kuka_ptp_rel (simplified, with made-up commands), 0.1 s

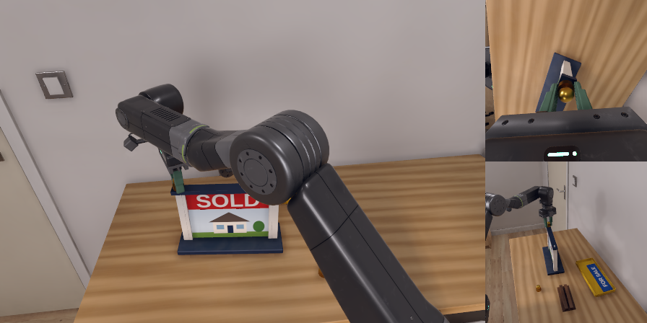R joints -46 56 32 0 92 112, 585 456 215, 0 0 -100, 91 41 0, 28. Torso joints 412. Camera -43 293 682, 84 -1 -54, -3 -100 -3

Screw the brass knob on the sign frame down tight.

GRIP(54.5)
